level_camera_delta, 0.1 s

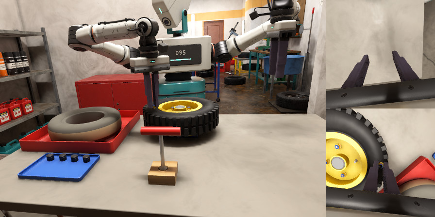R -49 204 736, 0 100 -1, -90 0 -44, 12. L 389 119 746, 0 100 0, 16 0 99, 62. Base. Camera 1197, -2 29 96, 100 6 0

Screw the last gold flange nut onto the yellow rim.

R535501525501453500496 L500500500500500500500 B500500500
